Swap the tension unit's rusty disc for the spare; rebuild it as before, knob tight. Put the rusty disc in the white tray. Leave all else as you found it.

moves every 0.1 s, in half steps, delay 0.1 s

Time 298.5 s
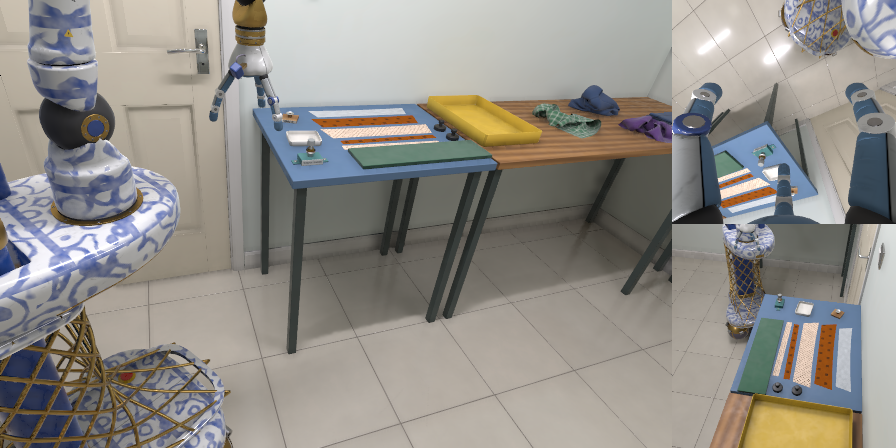C534 R460588484500600500420500561142t500418647i571541647m429541647e403494436

hold
B502501500
B507502500
B514505500
B521507500
B527509500
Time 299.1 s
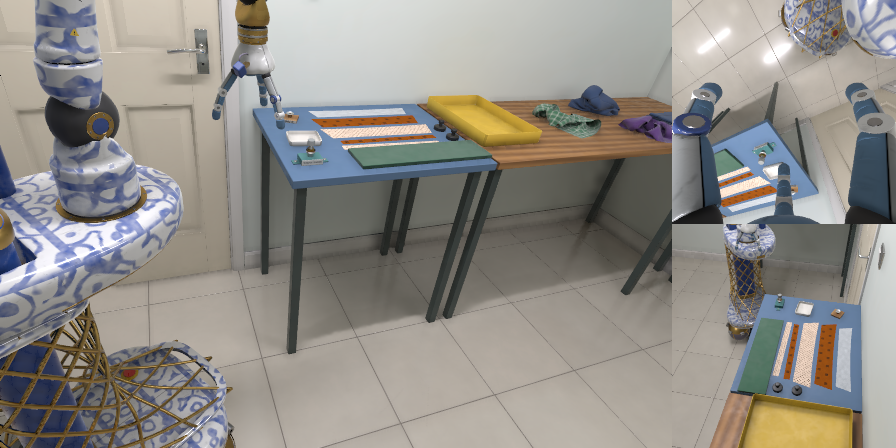C534 R462588489500600500421500561142t500418647i571541647m429541647e405494441

B533511500
B538513500
B542514500
B545515500
B547516500
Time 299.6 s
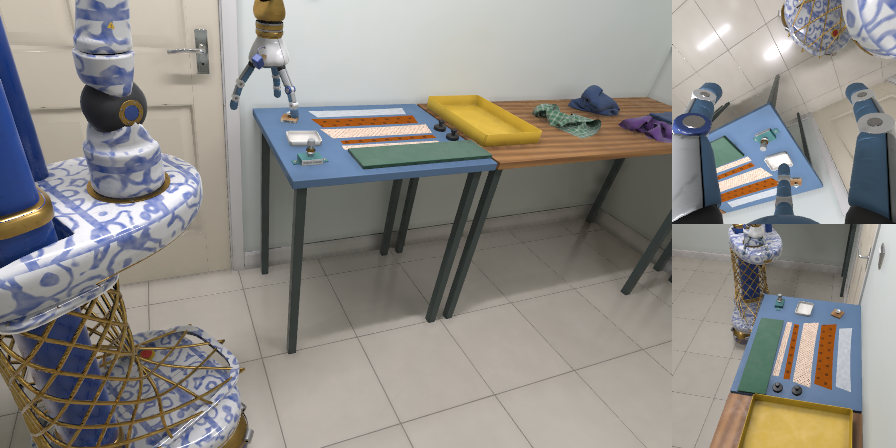C534 R469588509500600500420500561142t500418647i571541647m429541647e412494461

B548517500
B547516500
B546515500
B544515501
B541514501
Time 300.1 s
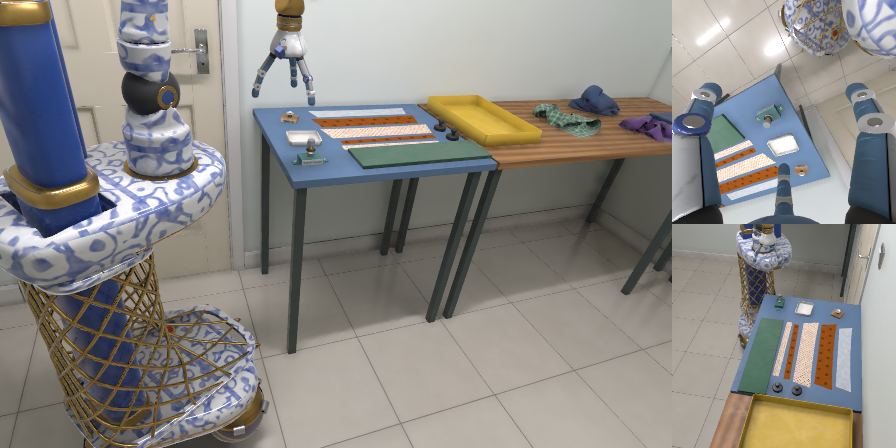C534 R477588533500600500420500561142t500418647i571541647m429541647e420494485

B536512500
B531510500
B524508500
B518506500
B511504500
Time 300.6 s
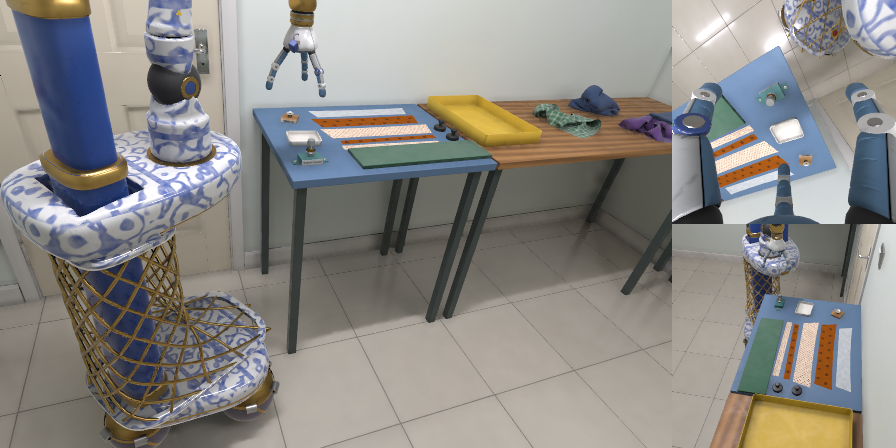C534 R482589548500600500420500561142t500418647i571541647m429541647e425494500

hold
hold
hold
hold
hold
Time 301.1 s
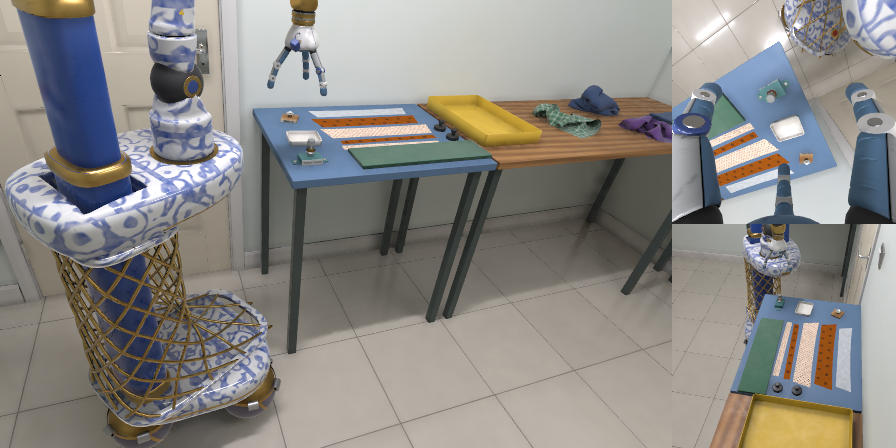C534 R483589549500600500420500561142t500418647i571541647m429541647e425494501

hold
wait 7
R500500500500506500500
R502500502500542500500t500506500i495497500m505497500
R506500503500580500500t500512500i490494500m510494500
R509500505500600500500t500511500i490494500m510494500
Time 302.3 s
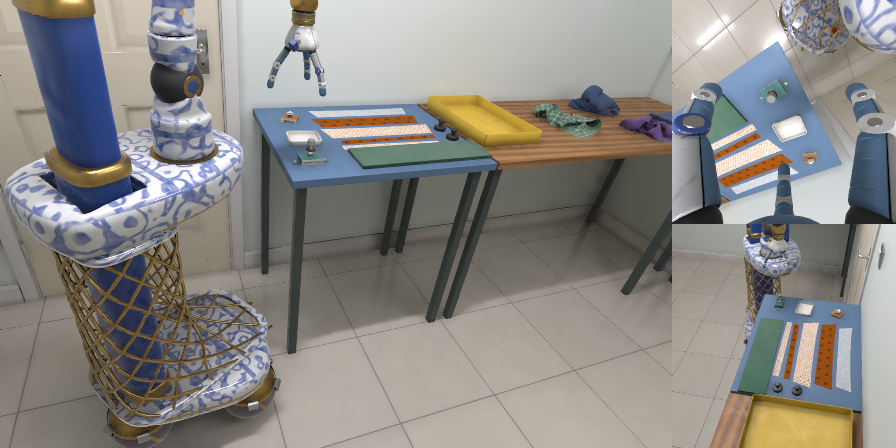C534 R483589549500600500434500575141t500422647i568539647m432539647e426494502

R507500505500604500500t500509499i491495499m509495499
R507498505500608500500t500506500i491495500m509495500
R507498505500610500500t500505500i490495500m510495500
R509500505500608500500t500506500i490494500m510494500
R507500505500610500500t500507500i490494500m510494500
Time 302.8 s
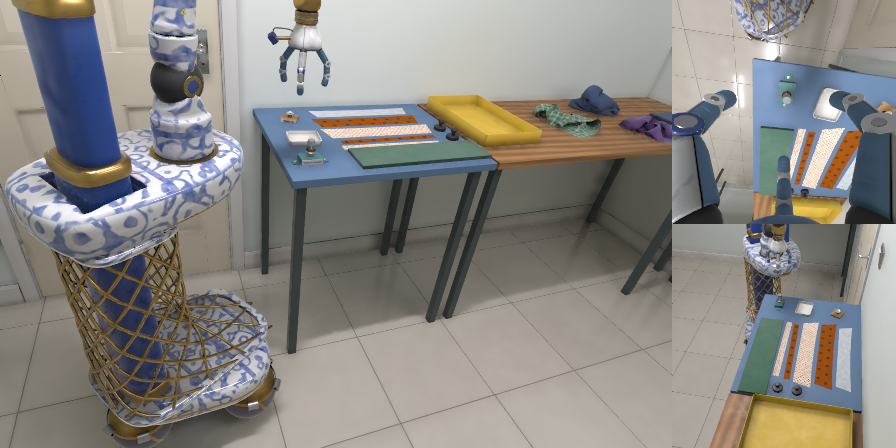C534 R485588551500600500523500597108t500435647i552531647m448530647e427494503

R507500505500608498500t500508500i490494500m510494500
R507500505500610498500t500508500i490494500m510494500
R509500505502610500500t500508500i490494496m510494496
R509500505502612500500t500508500i490494492m510494492
R508500503500612500500t500509500i490494488m510494488
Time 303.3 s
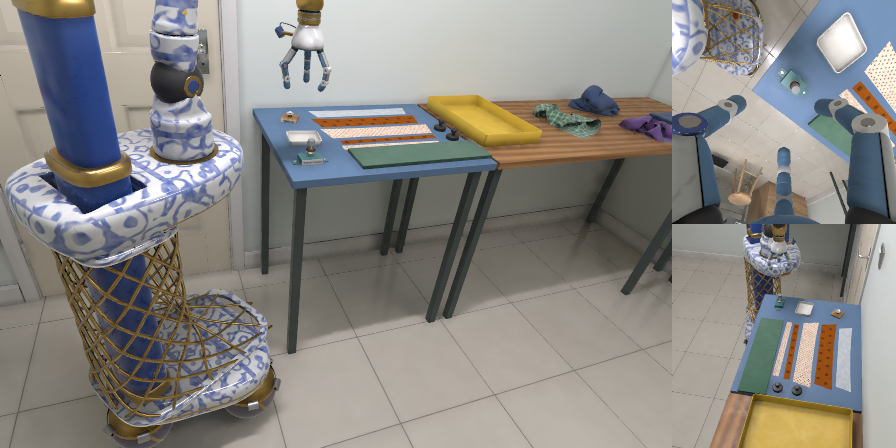C534 R487589552500600500594500534077t500447647i537521645m463521645e428494505

R507500505500612500500t500510498i490494489m510494489
R507502505500610500500t500512492i496498494m504498494
R507504505502610498500t500512489i497498497m503498497
R507506505502612498500t500512488i497498499m503499499
R507510505500610500500t500510494i499500499m501500499
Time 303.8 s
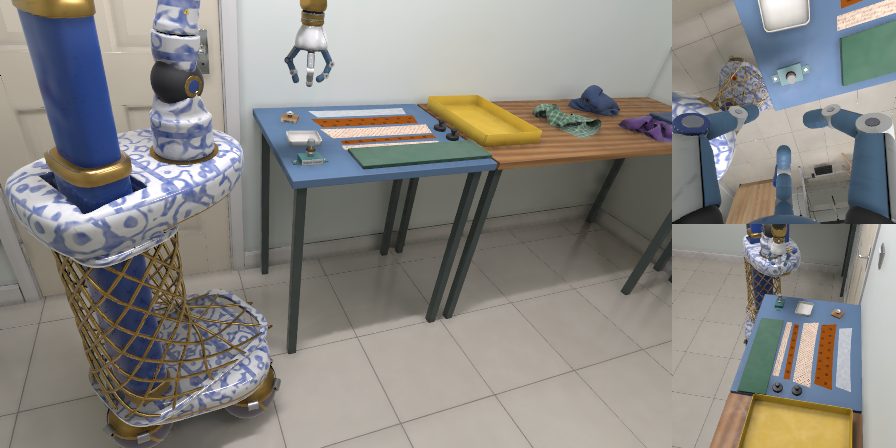C534 R489589554500600500580500439049t500464638i527515633m473515633e430495507

R509514505500608500500t500505500i491495496m509495496
R509520505500610500500t500497502i499499500m501499500
R507524505500608500500t500499499
R507530505500606500500t500501497
R507540505500602498500
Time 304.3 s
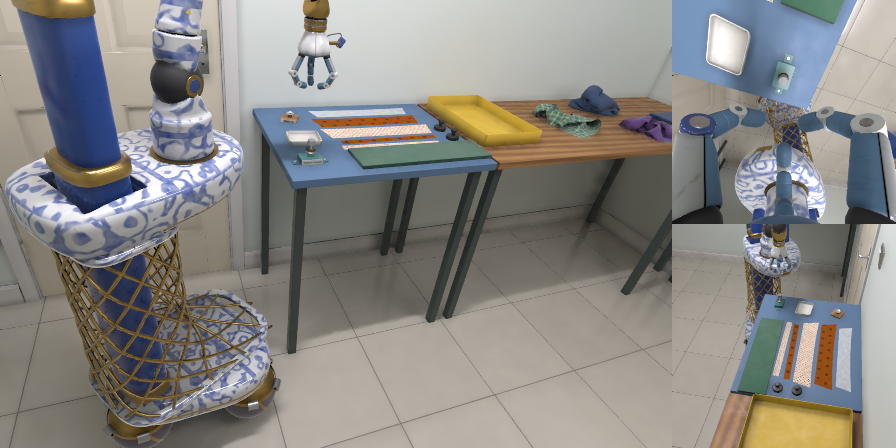C534 R491594555499600499494499400041t500469635i523513632m477513632e432496512

R506550503502598498500t500503498i493496497m507496497
R504564504502588500500t500501500i500501500m500501500
R504574504500574500500t500501500m499501500
R504574504500552500500
R502566502500532498500m498501501e513520549
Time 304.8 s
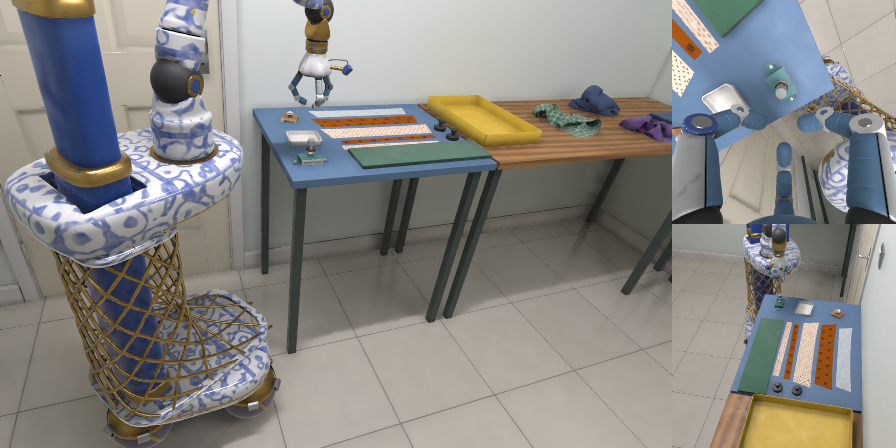C534 R492610556499600500426499433038t500472633i523513632m477513632e437500523

R502552500500518498500e505520546
R500538502e500516538
R500526500502502500500e500512524
R500516498e500508516
R500508500
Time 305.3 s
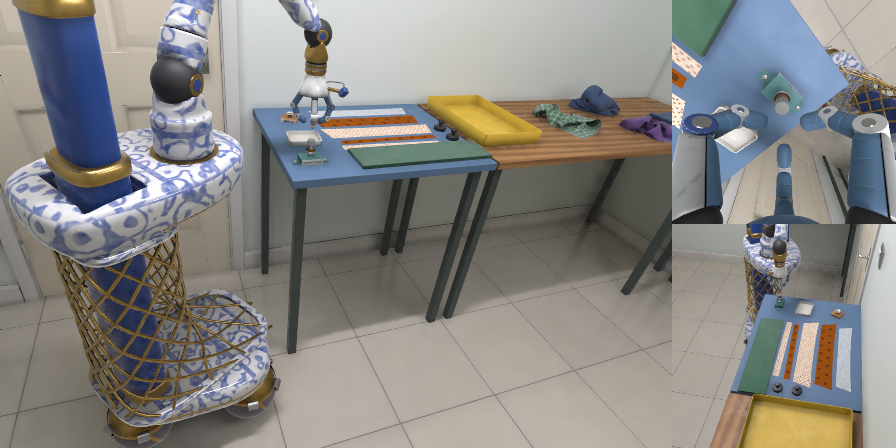C534 R492621556500600500418500442040t500472633i524514632m476514633e438504531

hold
hold
hold
R502516502
R502536504
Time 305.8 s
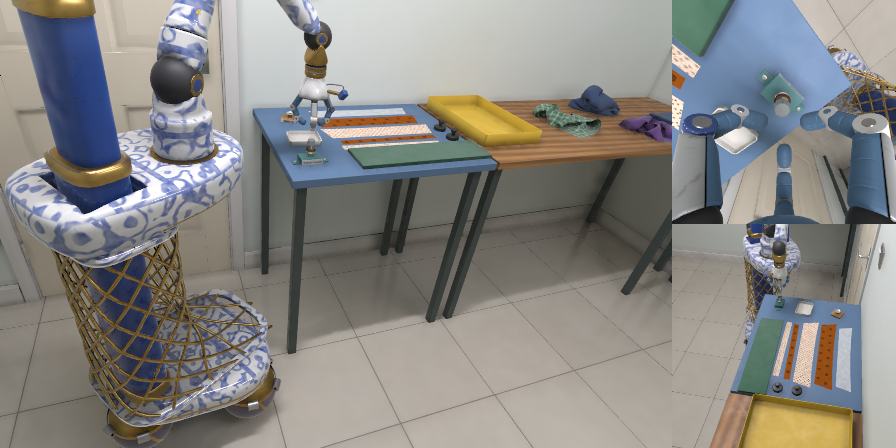C534 R492623556500600500418500442040t500472633i524514632m476514633e438504532

R502550504e512526539
R502550502e514526539
R500542500
R500534500
R500524500
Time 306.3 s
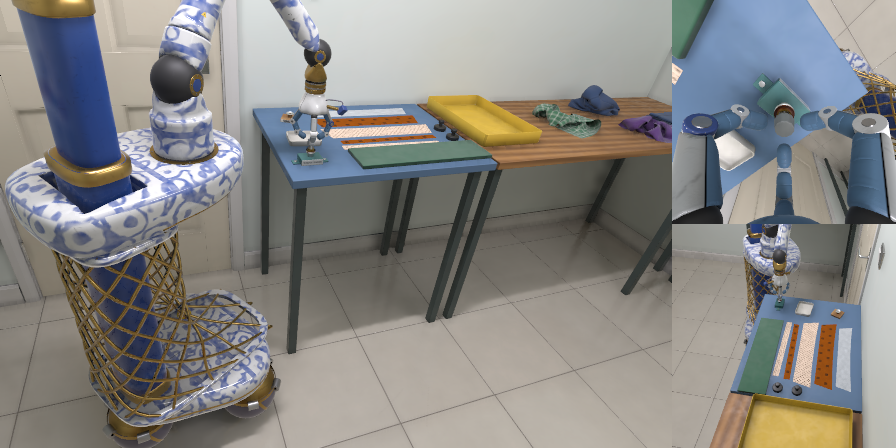C534 R493635557500600500418500442040t500472633i524514632m476514633e442510540

R500516500
hold
hold
hold
Rt500506500i496497500m504497500
hold
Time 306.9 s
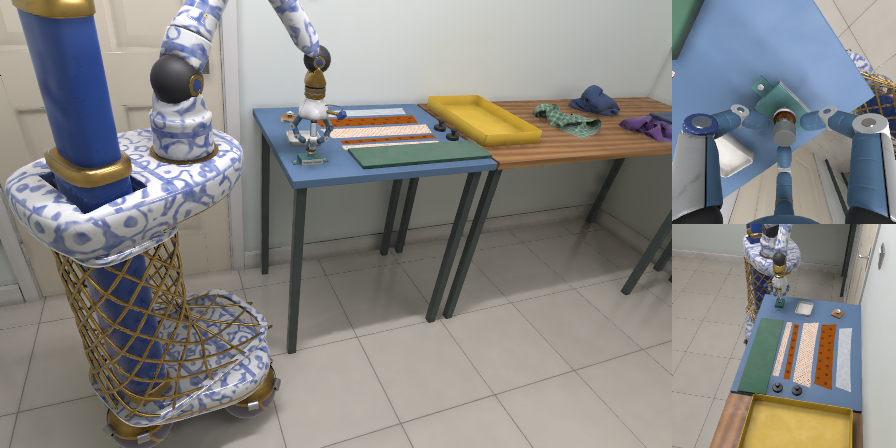C534 R493637557500600500418500442038t500473633i523514632m476514633e444511541

Ri496497500m504497500
Rt500503500i496498500m505498500
Rt500502500i496498500m505498500
Rt500503500i496498500m505498500
Rt500503500i496498500m504497500
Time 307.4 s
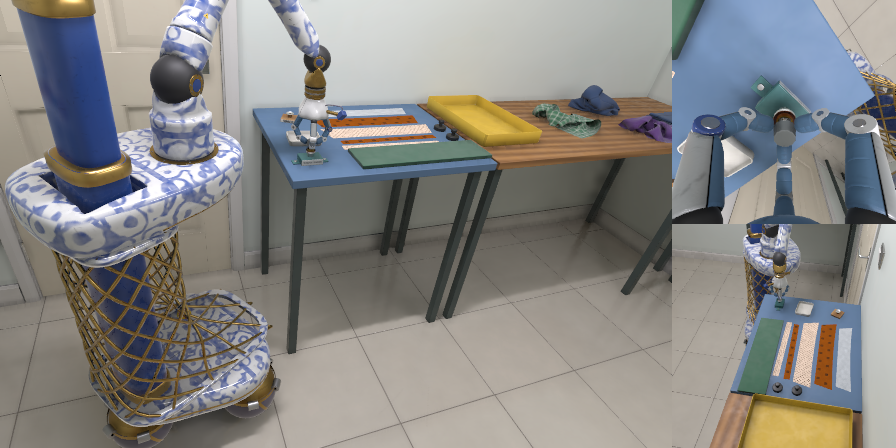C534 R493637557500600500418500442024t500480633i517510633m483510633e444511541

Rt500504500i496498500m502498500
R500500500t500504500i500500499m500500499
Rt500502500i501500500
Rt500502497i494496496m507496495
Rt500506495i488493492m512493492
Rt500509493i484491489m516491489
Rm515492490
Ri486493490
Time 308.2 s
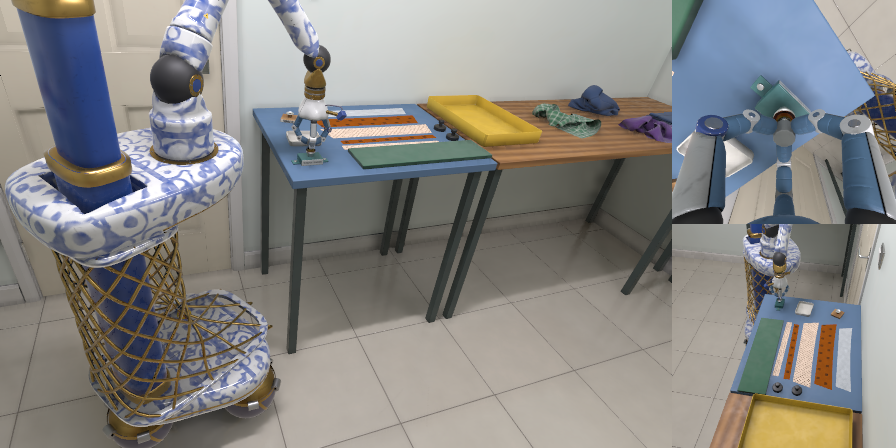C534 R493637557500600500418500442018t500483632i515508632m486509632e444511541

Rm514492491
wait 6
R500498500500474500500
R500498500498444500500
R500498500498414500500
R500498500500394500500
R500498498500382500500
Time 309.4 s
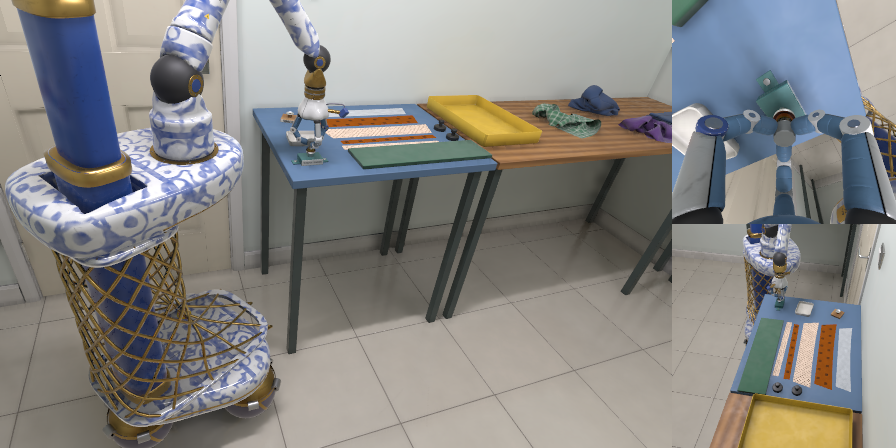C534 R493637557500600500452500412018t500483632i515509632m485508632e446510537

R500498498500380500500
R500498498500380500500
R502498498500380500500
R502498498500380500500
R502498498500380500500e525496467
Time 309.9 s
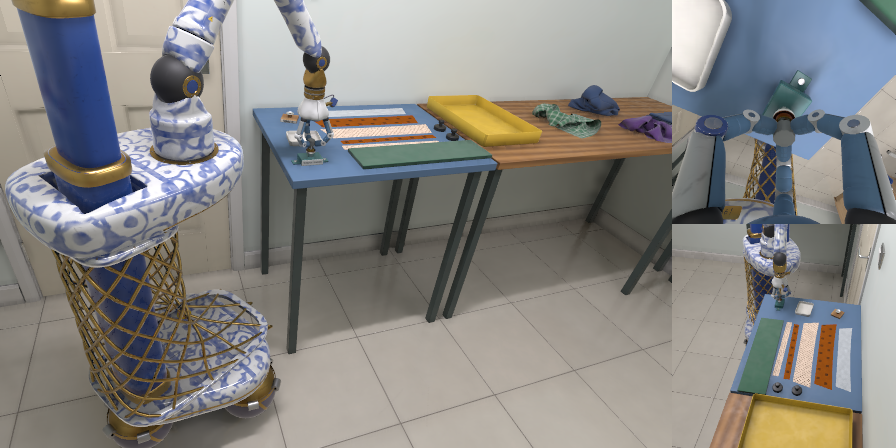C534 R493637557500600500554500416018t500483632i515508632m485508632e452508530

R502498498500382500500
R502498498498380500500
R502498498498380500500
R502498498500382500500
R502498498500380500500
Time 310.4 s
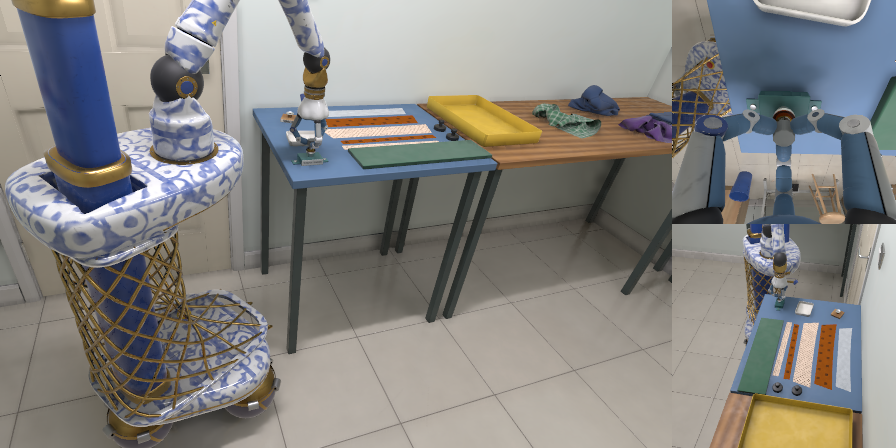C534 R493636557500600500600500508018t500483632i515508632m486508632e458508523

R502498498500380500500
R502498498500382500500
R502498498500380500500e527506467
R502498498498380500500
R502498498498380500500
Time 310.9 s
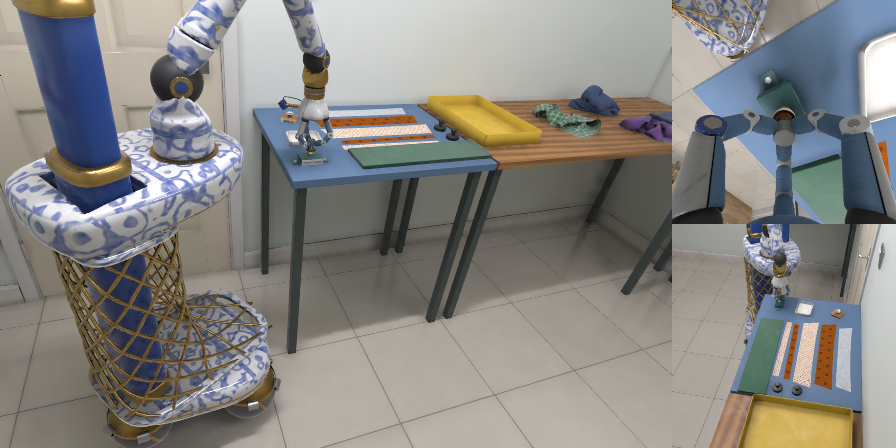C534 R493636557500600500540500592018t500483632i515508632m486508632e463509516

R502498498500380502500
R502498498500382502500
R502498498500382500500
R502500498498380500500
R502500498498380500500
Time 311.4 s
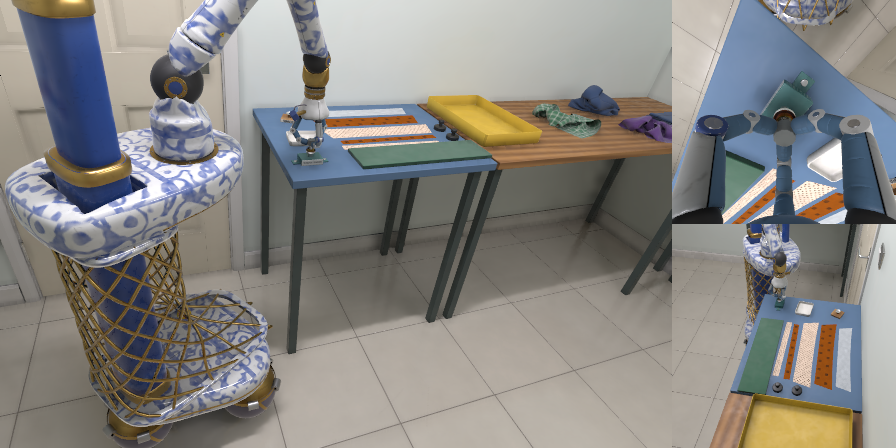C534 R493636557500600500438500579018t500483632i515508632m486508632e469512509

R502500498500382502500e530520463
R502500498500382502500
R502500498498382502500
R500500498498380500500
R500500498500382500500e530526463
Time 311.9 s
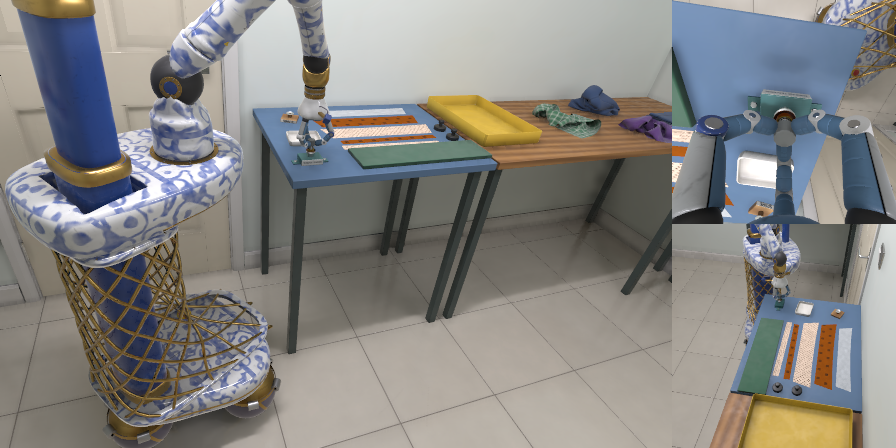C534 R493636557500600500401500483018t500484632i515509632m486508632e476517501

R502500498500380502500
R502500496498388502500
R502500496498426500500
hold
hold
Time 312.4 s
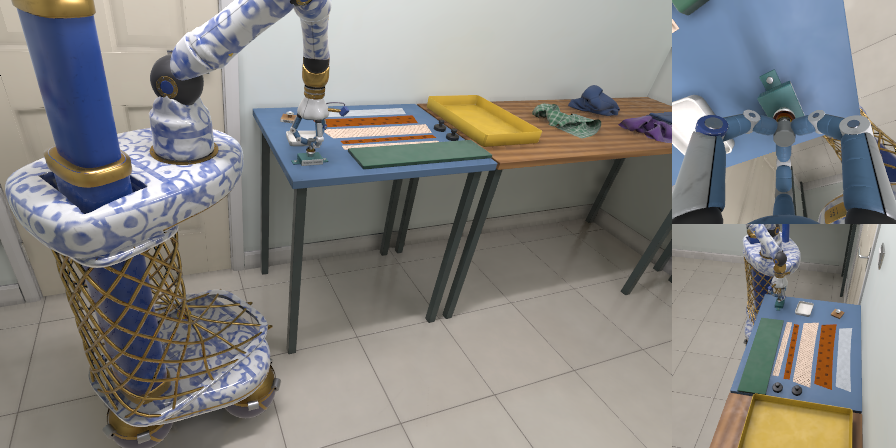C534 R492636557501600500449500414018t500483632i514509632m485508632e482522494

hold
R500500500500500500500
hold
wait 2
R500500500500500500500
hold
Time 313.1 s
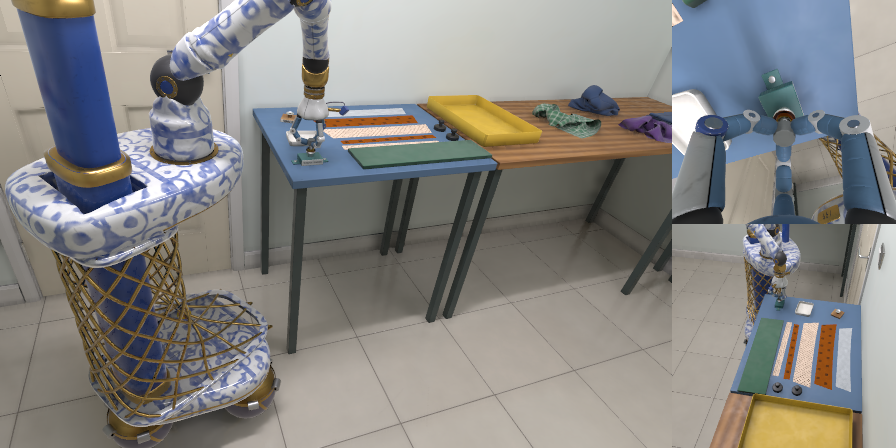C534 R492636557501600501450501414018t500483632i514509632m485508632e482522494

hold
hold
R502500498498506500500t500506496i490494493m510495494
R502500498498510502500t500502499i497498498m503498499
R502500498498512502500t500499500i500501500m499500500
R502500498498514500500t500498500i501501500m499500500
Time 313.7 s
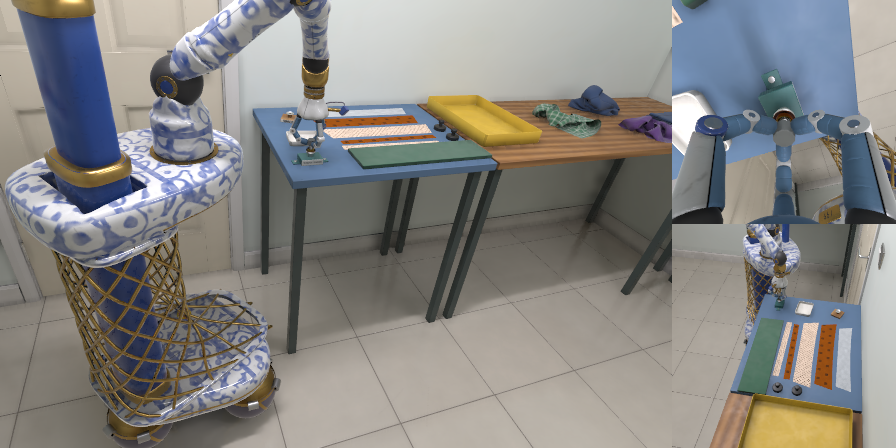C534 R493636557500600501447501415019t500483632i515509632m484509633e482522494

R498502500498532500500t500498500i502501500m499501500
R496502502500556500500t500497500i502501500
R498502502500586500500t500496500i504502500m496502500
R498500500500606500500i504503500m496502499
R498500500500618500500
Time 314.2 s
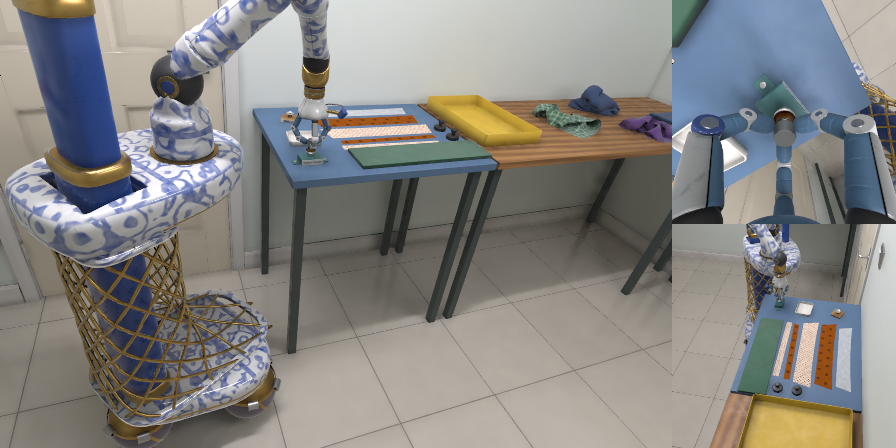C534 R492636557500600500413500450027t500478632i518511632m481510633e478518500

R500498500500618500500i502501500m499501500
R500498500502618500500
R500500500502620500500
R500500498500620500500t500499501
R500500500500620500500
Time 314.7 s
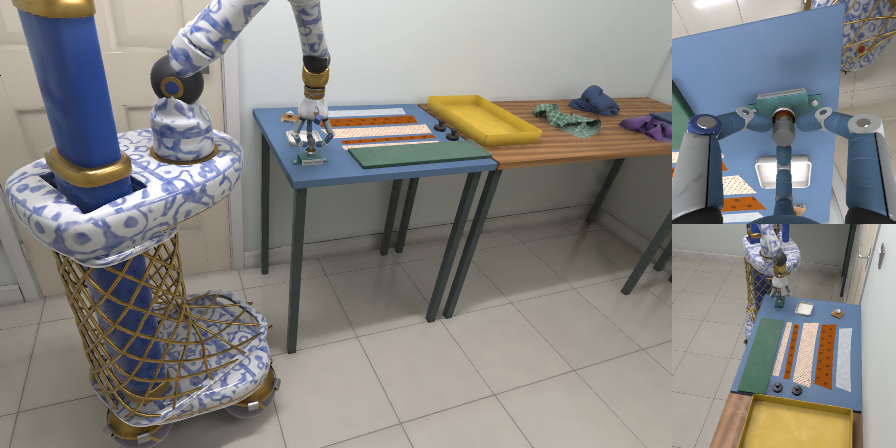C534 R492636557500600500414500552031t500477632i521512632m479512633e470512508

R500500500500618500500
R500500500500618500500e478490524
R500498500500618500500
R500498500500618500500
R500500500500618500500
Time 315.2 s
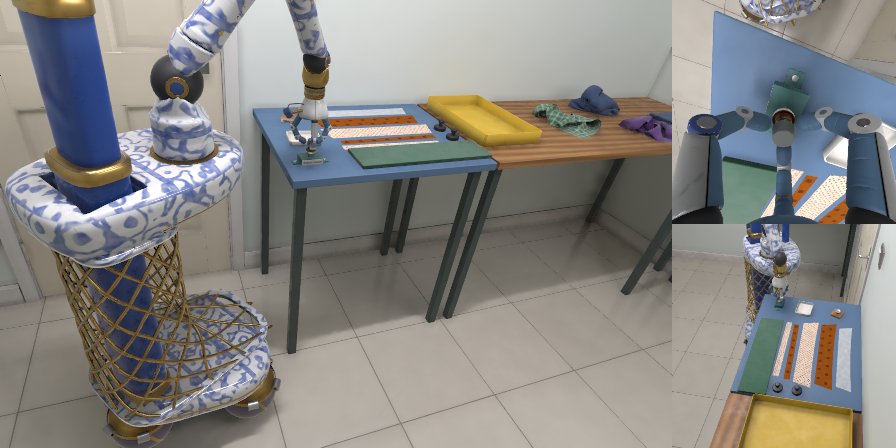C534 R492636557500600500504500600032t500476633i521512632m480512633e464510515

R500500500500618500500
R500500498500618500500
R500500498500620500500
R500500500500618500500
R500500500500618498500
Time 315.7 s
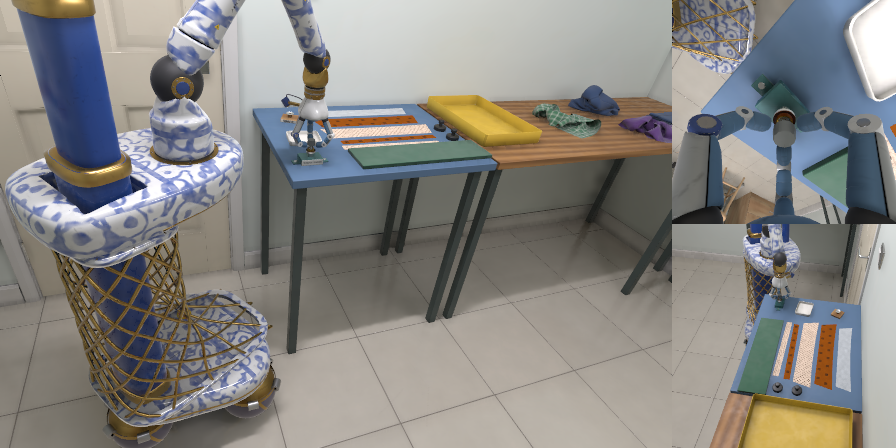C534 R492637557500600500590500544032t500476633i521512632m480512633e458508522

R500500500500618498500
R500500500500618500500
R500500500502618500500
R500500500500618500500e484500520
R500498500500618500500
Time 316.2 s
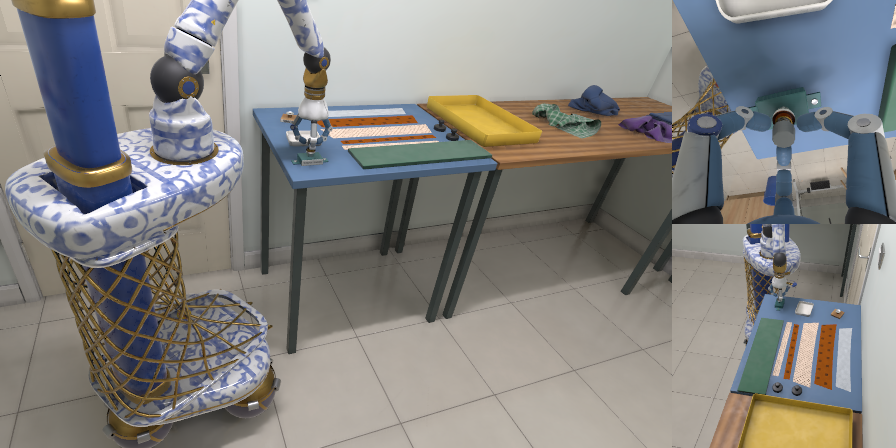C534 R492637557500600500582500443032t500476633i521512632m480512633e453508529

R500500500500618500500
R500500500500618500500
R500500498500616500500
R500500500500616498500
R500500500500618498500
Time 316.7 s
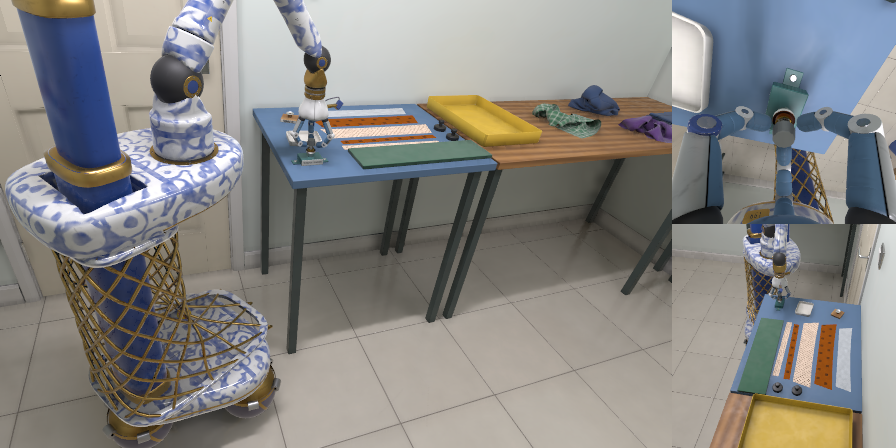C534 R493637557500600500489500401032t500476633i521512632m480512633e448510536

R498500500500618500500
R500500498500612500500
R500500500500570500500
R500500500500526500500
R500500500500504500500
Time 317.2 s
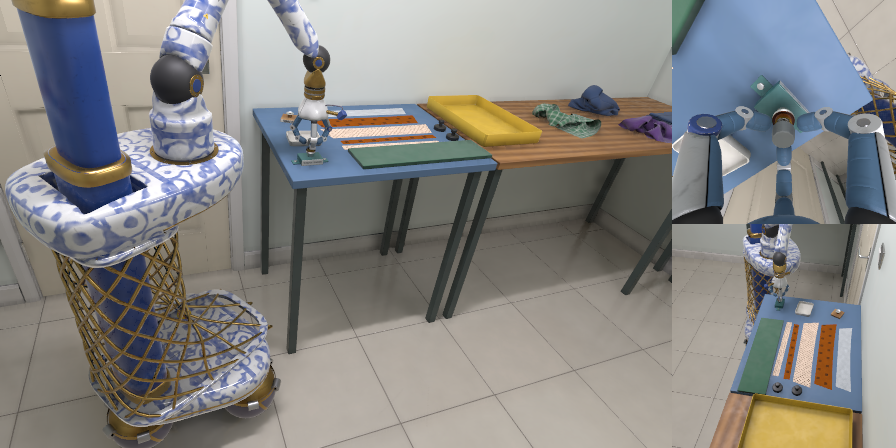C534 R493637557500600500418500442032t500476633i521512632m480512633e443511541

hold
Rt500503500i498499500m502499500
Rt500505500i496498500m504497500
Rt500505500
Rt500504500i496498500m504497500
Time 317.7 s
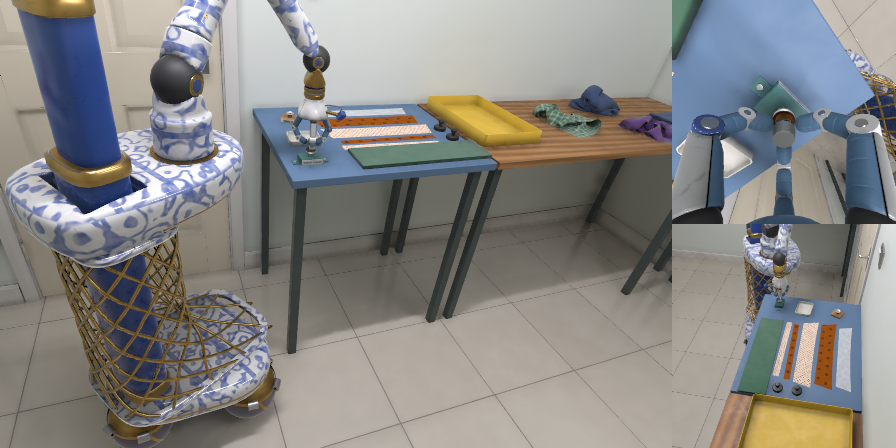C534 R493637557500600500418500443025t500480633i518511633m482510633e443511541

Rt500504500i496497500m505498500
Rt500498500i496497500m501500500
Rt500501498i498499498m503499498
Rt500505496i493496495m508495494
Rt500509495i491495493m511494493
Rt500507496
